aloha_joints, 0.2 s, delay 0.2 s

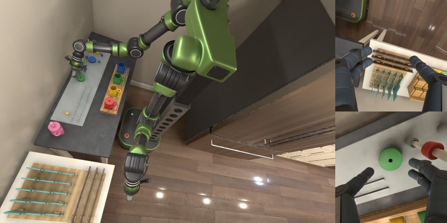R joints -12 25 59 35 -70 108, 613 -49 911, -2 -5 -100, -24 -97 5, 64, tips 0 -41 145, 12 40 147, -12 40 146. L joints 81 6 129 -14 -96 -165, 118 632 1154, 0 0 -100, -22 97 0, 70, tips 0 44 146, 12 -43 147, -12 -43 147. Torso joints 791. Base. Camera 213 655 2012, -24 -46 -85, -94 -13 33
[1.422, 0.097, 2.254, -0.239, -1.681, -2.877, 0.55, 0.000, 0.044, 0.146, 0.012, -0.043, 0.147, -0.012, -0.043, 0.147, -0.217, 0.437, 1.037, 0.612, -1.221, 1.894, 0.51, 0.000, -0.041, 0.145, 0.012, 0.040, 0.147, -0.012, 0.040, 0.146, 0.791, 0.000, 0.000, 0.000]

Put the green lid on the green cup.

[1.422, 0.095, 2.256, -0.239, -1.680, -2.877, 0.56, 0.000, 0.044, 0.146, 0.012, -0.043, 0.147, -0.012, -0.043, 0.147, -0.217, 0.436, 1.037, 0.612, -1.221, 1.894, 0.51, 0.000, -0.041, 0.145, 0.012, 0.040, 0.147, -0.012, 0.040, 0.146, 0.789, 0.000, 0.000, 0.000]
